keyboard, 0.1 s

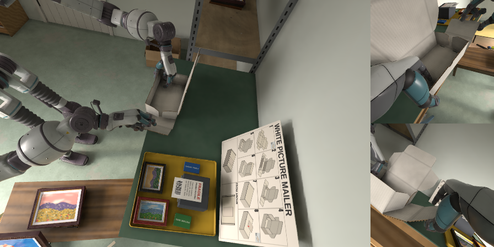R -78 765 420, 63 77 6, 77 -64 5, 34, tips 22 20 153, 22 94 155, 9 54 93. L -35 813 735, -34 94 -5, -71 -22 67, 32, tips 21 -21 154, 22 -93 154, 8 -54 92. Base. Camera 1692, 11 86 50, 99 -12 0

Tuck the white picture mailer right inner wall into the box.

R> d3 r16 w11 e3 x1 L> z16
